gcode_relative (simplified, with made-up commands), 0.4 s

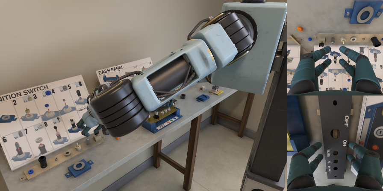R 472 -313 838, 0 0 -100, 97 -26 0, 65, tips 18 -41 131, 19 41 131, -19 41 131, -19 -41 131. L 542 241 951, 52 -14 -84, 26 96 0, 19, tips 19 18 131, 19 -18 131, -19 -17 131, -19 18 131. Base. Camera -19 731 1454, 47 -77 -44, -85 -52 1

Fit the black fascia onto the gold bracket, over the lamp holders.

T1 G91 G1 X1.0 Y0.4 Z1.4 A0.0 B0.0 C0.0 S42.1
T1 M100 (thumb) 0.0 12.2 0.0
T1 M100 (index) 0.0 -12.2 0.2
T1 M100 (middle) 0.0 -12.1 0.4
T1 M100 (ring) 0.0 12.3 0.0
